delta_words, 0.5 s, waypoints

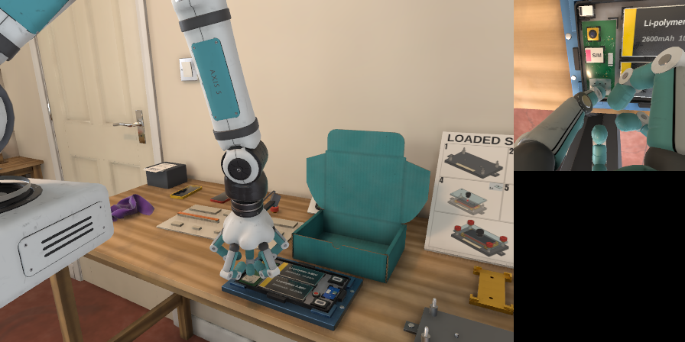R -29 401 670, -1 98 20, 2 20 -98, 20, tips 0 0 147, 25 -8 108, 16 22 108, -16 22 108, -25 -8 108. Base. Camera 442, -1 27 96, 100 4 0

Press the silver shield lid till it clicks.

R down 15 away 1 tipaway 0 open 1t500500500i500499499m500500500r500500500l500500500 B500501500
